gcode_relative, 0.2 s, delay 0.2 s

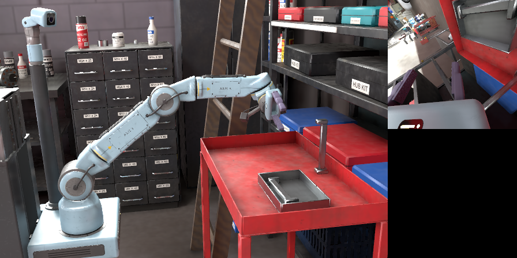R 712 -186 991, 7 -88 -48, 12 48 -87, 72. Base. Camera 286 -1366 1349, 13 95 -28, 99 -14 -4

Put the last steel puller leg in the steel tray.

G91 G1 X6.0 Y11.8 Z10.8 A-3.0 B5.8 C5.1 S72.0
